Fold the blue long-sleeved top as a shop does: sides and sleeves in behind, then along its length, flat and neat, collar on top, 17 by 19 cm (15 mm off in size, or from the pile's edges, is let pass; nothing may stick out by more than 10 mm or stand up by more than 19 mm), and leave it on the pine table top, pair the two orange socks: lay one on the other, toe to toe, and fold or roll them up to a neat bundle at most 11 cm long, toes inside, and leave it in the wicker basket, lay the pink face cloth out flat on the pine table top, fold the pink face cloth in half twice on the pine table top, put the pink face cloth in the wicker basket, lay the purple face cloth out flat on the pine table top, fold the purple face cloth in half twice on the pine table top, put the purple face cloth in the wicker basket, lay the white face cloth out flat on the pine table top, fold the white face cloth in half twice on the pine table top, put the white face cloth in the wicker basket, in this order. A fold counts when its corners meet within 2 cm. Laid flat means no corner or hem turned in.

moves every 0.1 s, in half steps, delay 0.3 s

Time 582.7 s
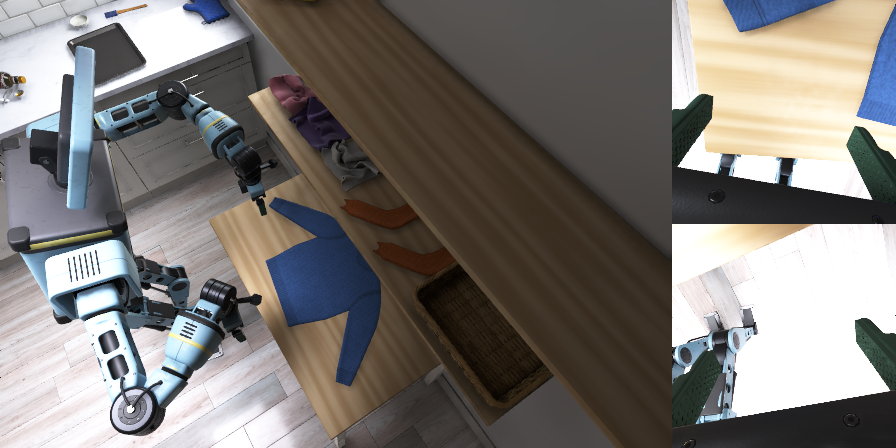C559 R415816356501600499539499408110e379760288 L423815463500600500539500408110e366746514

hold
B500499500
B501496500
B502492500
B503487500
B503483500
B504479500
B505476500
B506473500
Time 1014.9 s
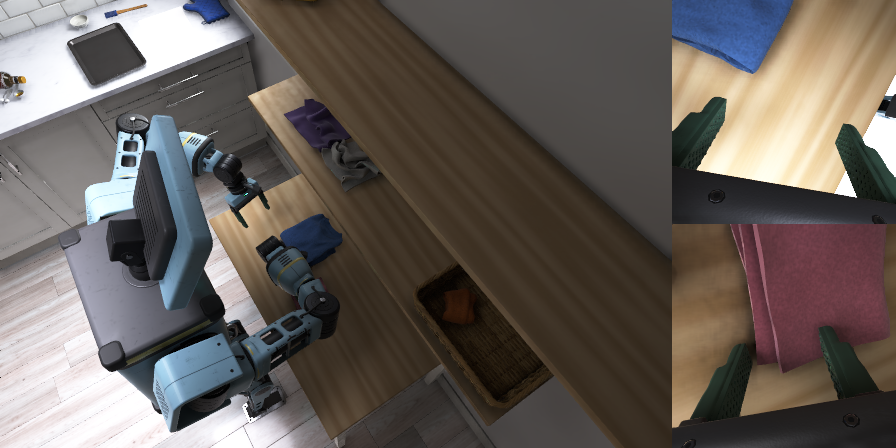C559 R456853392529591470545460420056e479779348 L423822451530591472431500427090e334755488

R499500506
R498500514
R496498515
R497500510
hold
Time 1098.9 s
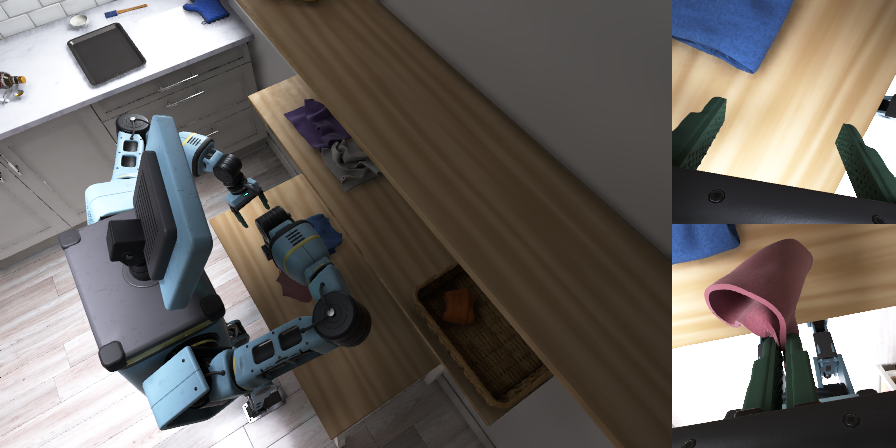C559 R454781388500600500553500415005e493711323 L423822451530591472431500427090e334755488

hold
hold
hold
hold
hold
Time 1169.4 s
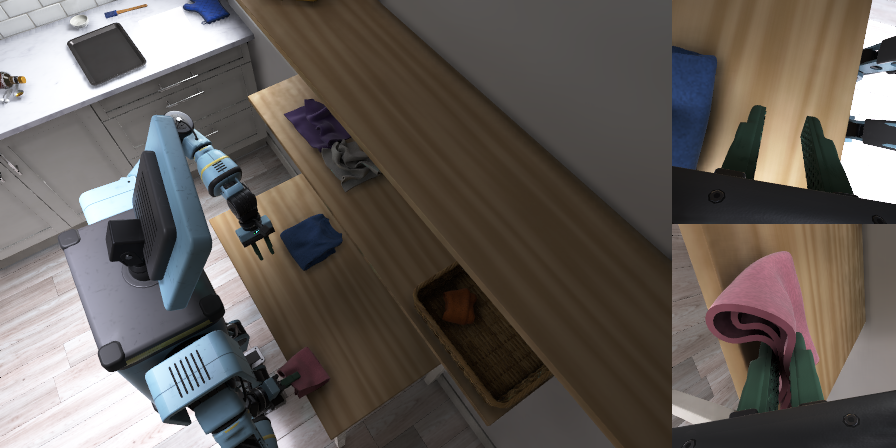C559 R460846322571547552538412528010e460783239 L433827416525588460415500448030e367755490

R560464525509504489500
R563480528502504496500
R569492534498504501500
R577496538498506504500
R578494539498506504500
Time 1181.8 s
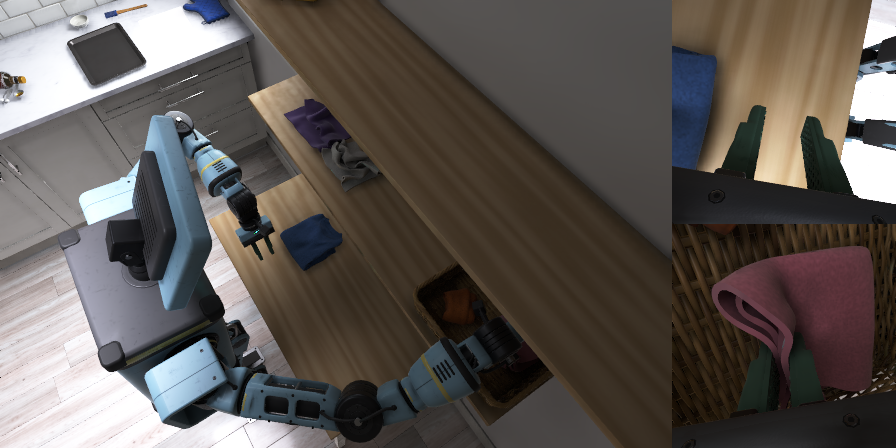C559 R589764320536592515578461550010e502740285 L433827416525588460415500448030e367755490

R503498500500500503505
R500496500
R496496498498500501500
R495498496498500504514
R495496496498500504500
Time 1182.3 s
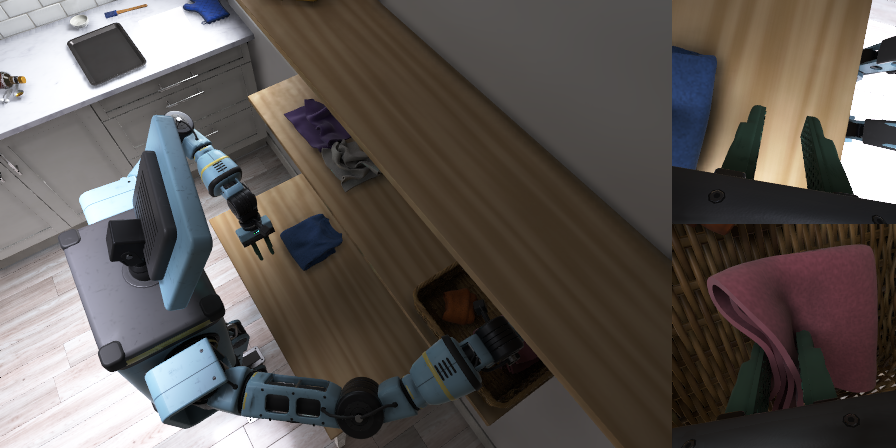C559 R589764320535593515578463550017e502739286 L433827416525588460415500448030e367755490

R495496496498500504513
R495498496496500505500
R495498496
R497498500498500501500
hold
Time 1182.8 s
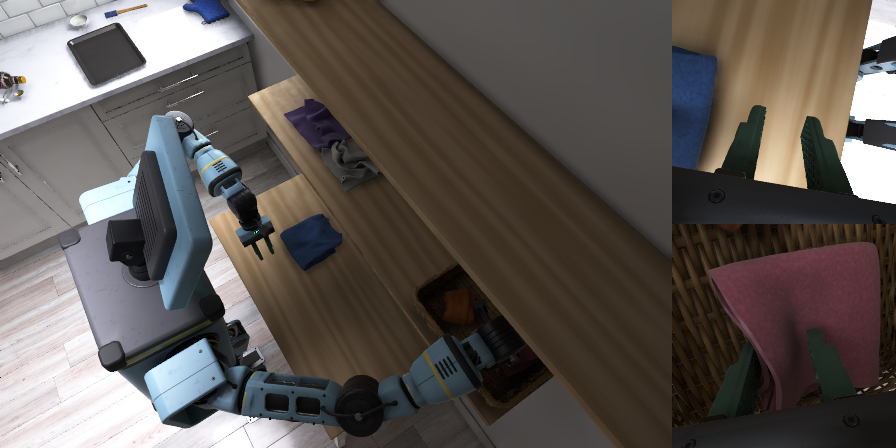C559 R587763319531594513580467550038e502738287 L433827416525588460415500448030e367755490

hold
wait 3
R494482495500500497500
R487464489501500494503
R490456490500502493500
R497460492499504491504
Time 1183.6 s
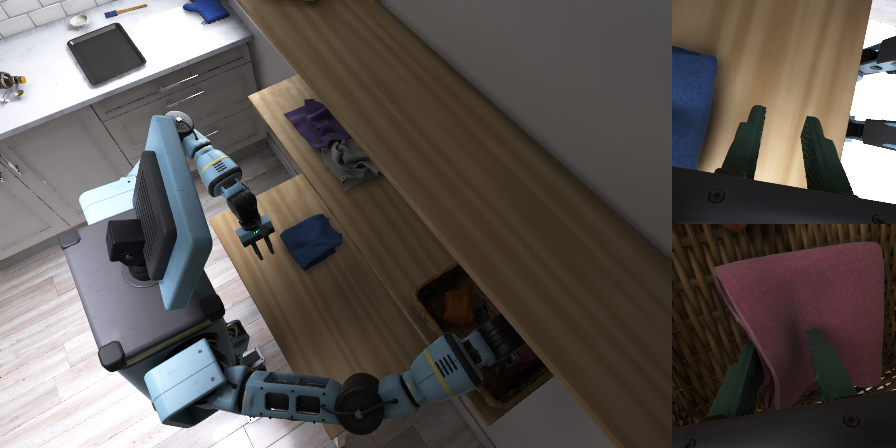C559 R587763319530595512580468551038e502737288 L433827416525588460415500448030e367755490

R502458496493504488500
R505456494491504487500
R507456490489506485500
R507458490491506487500
R505474494494504492503
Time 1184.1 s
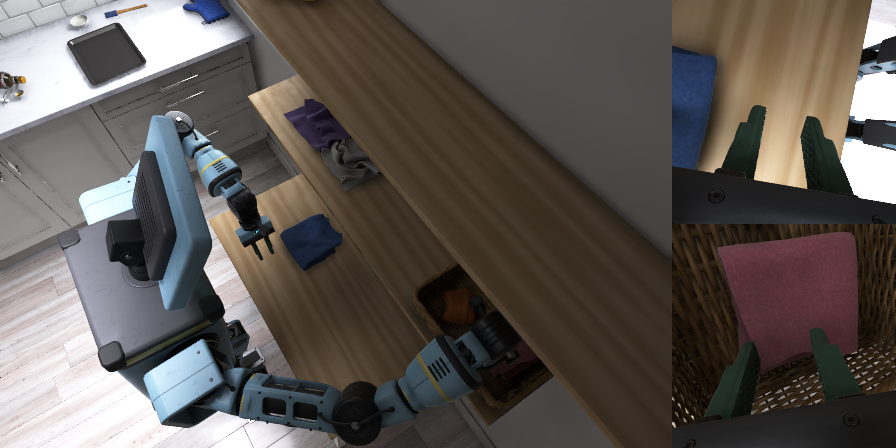C559 R585752317538592509578462550042e501735283 L433827416525588460415500448030e367755490

R502492499
hold
R500500500
R502502499500500500515
R511516492498500501500
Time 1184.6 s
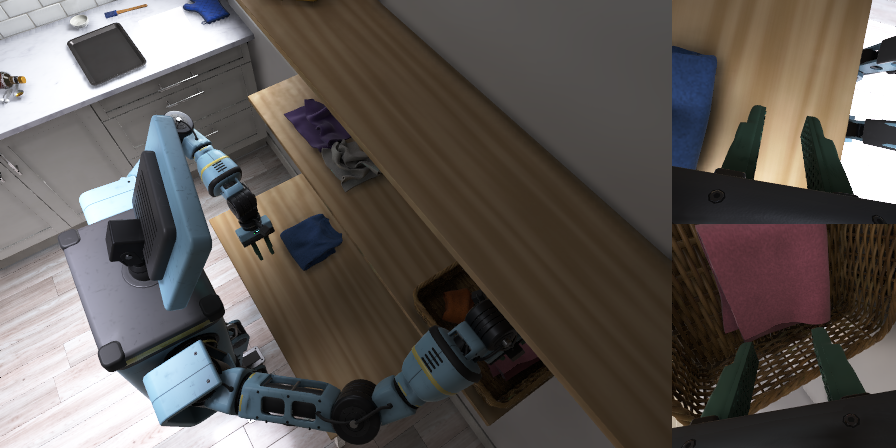C559 R587743315547588501577459549045e501732284 L433827416525588460415500448030e367755490

R524532485495500504517
R527538486492500503500
R522534489492500503508
R514532492494500505500
R509530499495498504503
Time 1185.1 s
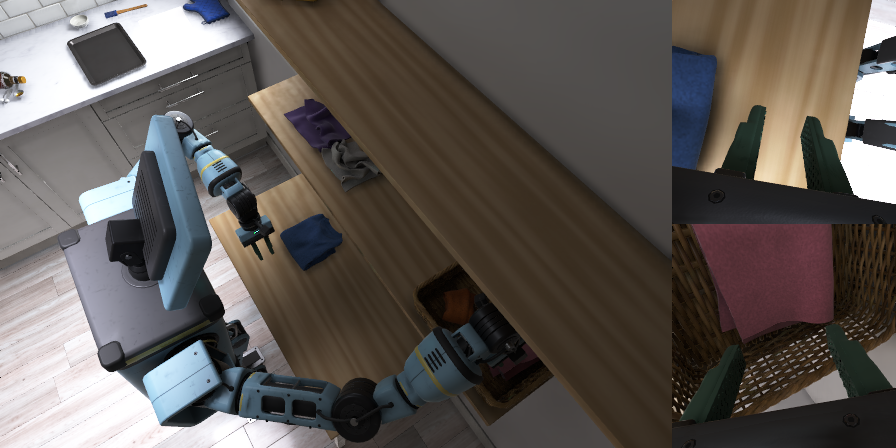C559 R589747313545589500577461550074e501732285 L433827416525588460415501448030e367755490

R506530501
R505528504497500502503
R504526502497500502500e501502502
R502524503e500504497
R500514497
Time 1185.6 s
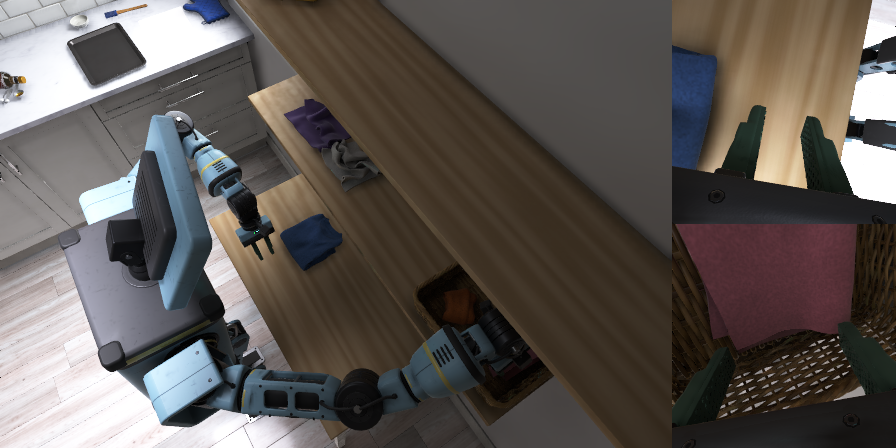C559 R593756312543590496578466553085e502734289 L433827416525588460415500448030e367755490

hold
R500502500498500501500
hold
hold
hold
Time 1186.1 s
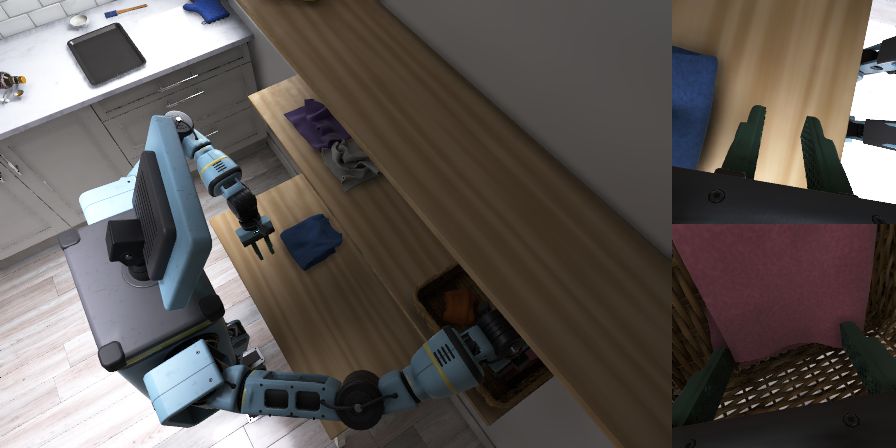C559 R594760312542591494578467553088e502735289 L433827416525588460415501448030e367754489

R500506500
R498512501
R498514501
R501512502
hold
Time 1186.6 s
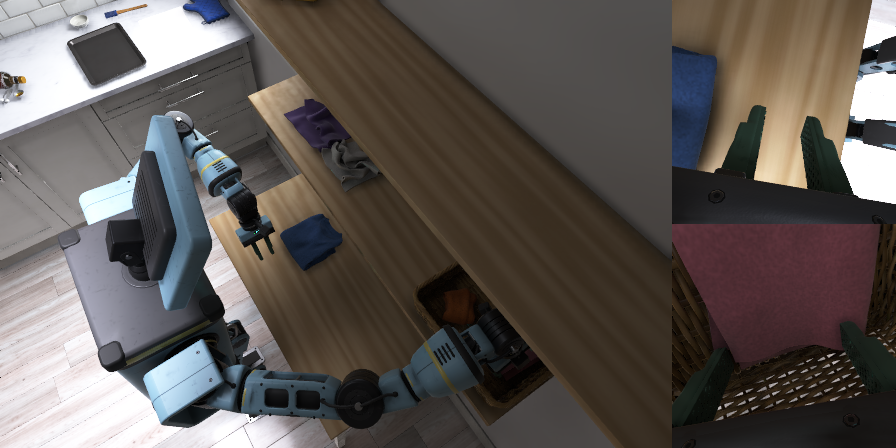C559 R594761312542591494578468554088e502735290 L433827416525588460415500448030e367754490

R500504500
hold
hold
R503504498
R506504495
R508504494
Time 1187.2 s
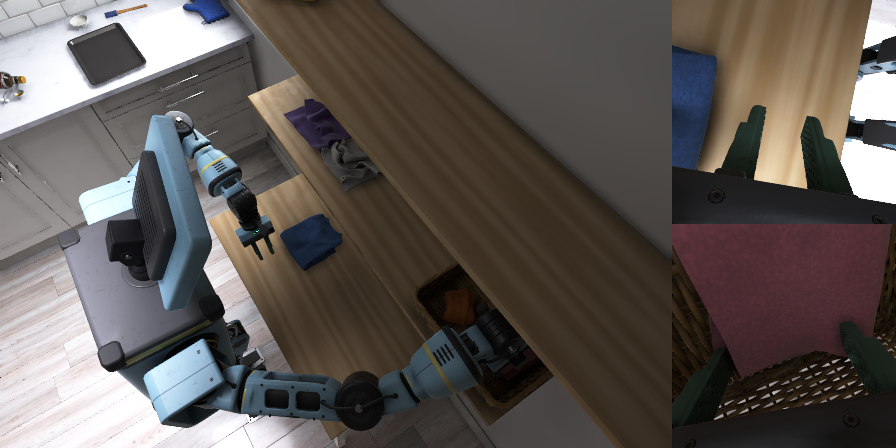C559 R594763312542591493578468554088e502736289 L433827416525588460415500448030e367754489

R510504493
R510504493
R509504491
R509504491
R509504491
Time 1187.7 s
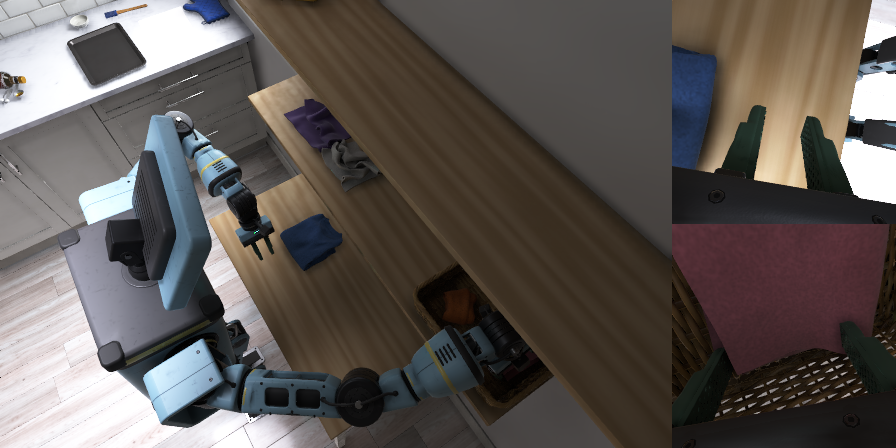C559 R595763311541591494578468554088e502736291 L432827416525588460415500448030e367755490

R506504495
hold
hold
R503496498
R502492496500500497497
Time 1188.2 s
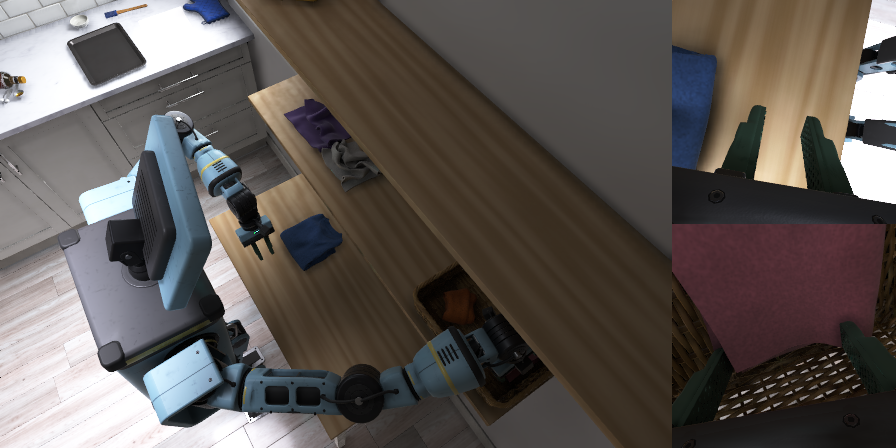C559 R596763310541591494578468553088e502735293 L433827416525588460415500448030e367755489

R499492496499500498500
R496498495496500501495
R496502495493500500500
R496504495494502499497
R496506495496502501500
R496508495496500501500
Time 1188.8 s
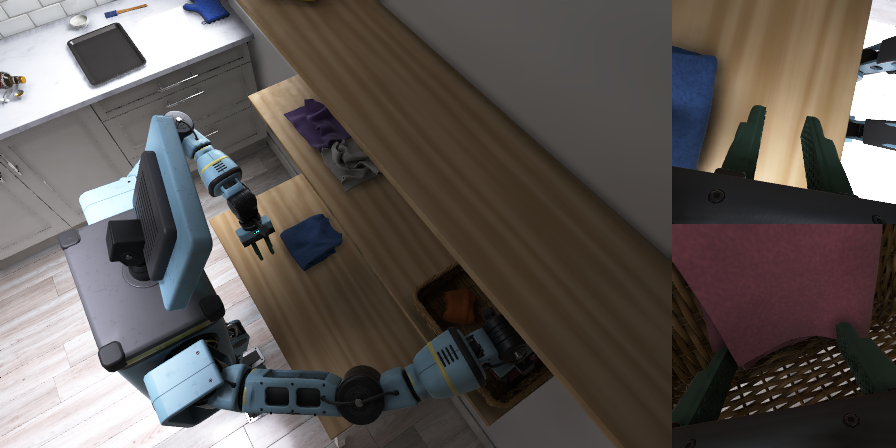C559 R596762309542591492578469554082e502734292 L433827416525588460415501448030e367754490

R497510500496500501500
R497510500496502501500
R498506501
R500506500500500500497
hold
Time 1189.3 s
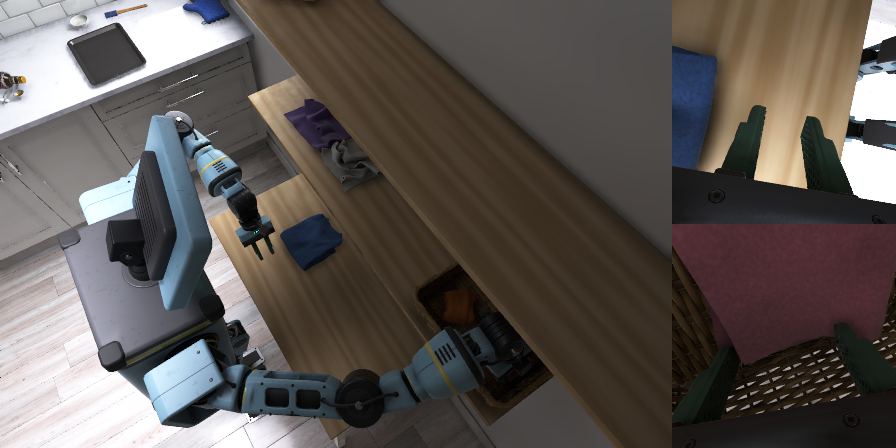C559 R595763308541590487579471555079e502736290 L433827416525588460415501448030e367754490

hold
hold
hold
R503504500502498499500
R504504499502496499500
R506504498500494500497
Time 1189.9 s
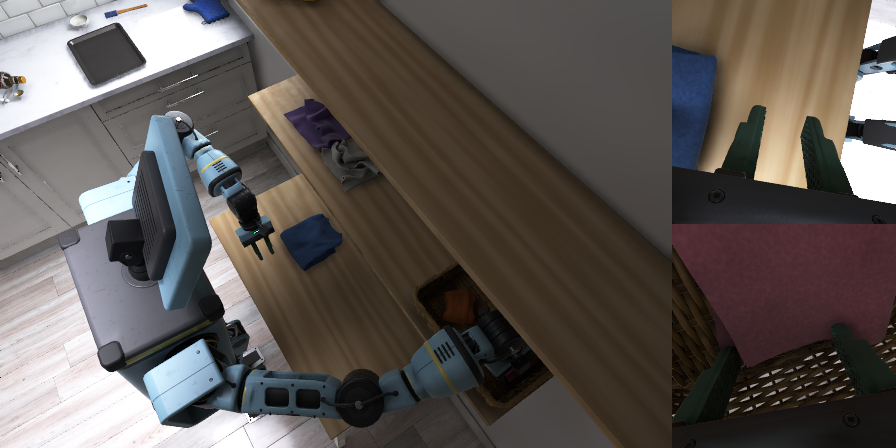C559 R594764308541590486579472555076e502736291 L433827416525588460415500448030e367755489

R506504498500494500496
R506504498500496497500
R506504498500496497500
R506504498502494499500
R506504498502494499500
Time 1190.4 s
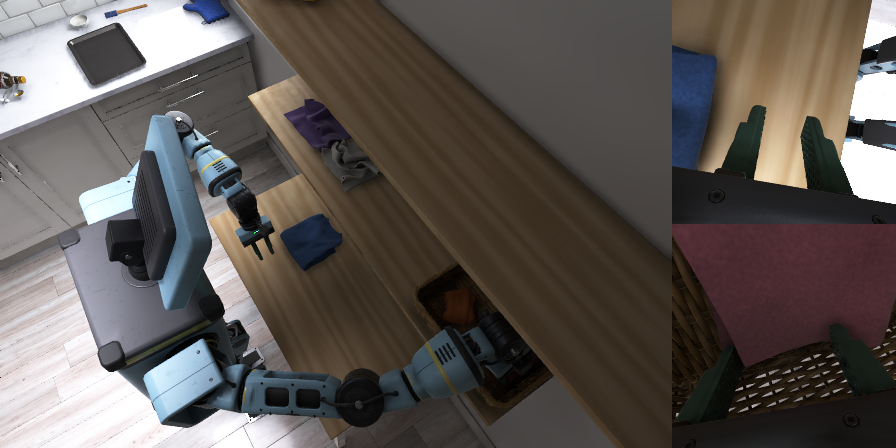C559 R595764308541590488577473558072e502736291 L433827416525588460415500448030e367755490

hold
hold
hold
R504492499500500500500
R503480500500500500497
R500470503502500499500
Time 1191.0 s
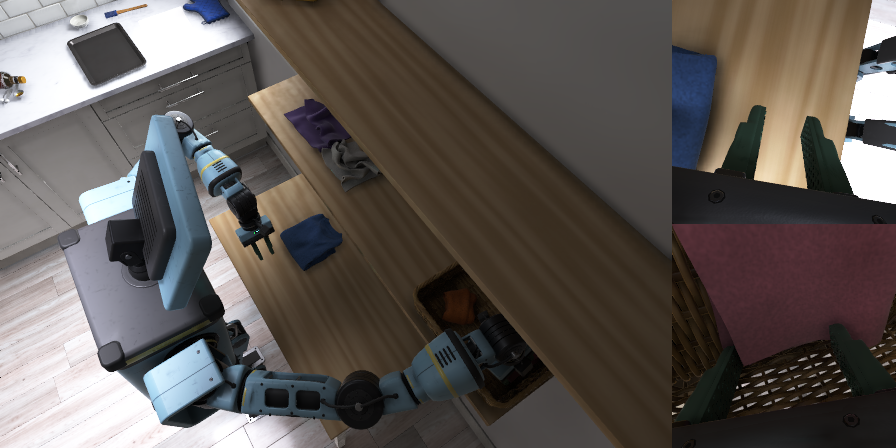C559 R596764308543590489574472560072e502736290 L433827416525588460415501448030e367754490

R496466501506502498500
R490464507508504497500
R485462511512504496494
R480462517512504496500
R475458520512506496497
